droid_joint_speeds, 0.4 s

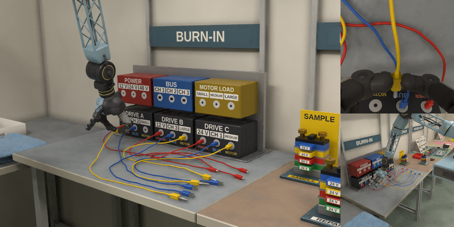R joints -5 64 9 100 0 -5 -101, 779 188 915, 34 19 -92, -33 94 8, 8, tips 0 -17 157, 30 127 155, 0 14 159, -30 126 156. Torso joints 772. Camera -127 -1266 1330, 62 76 -20, 77 -63 -3

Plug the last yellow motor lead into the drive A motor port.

[-0.13, 0.14, -0.17, -0.34, 0.18, 0.15, 0.21, 1.00, 0.000, 0.000, 0.000, 0.000, 0.000, 0.000, 0.000, 0.000, 0.000, 0.000, 0.000, 0.000, 0.000]
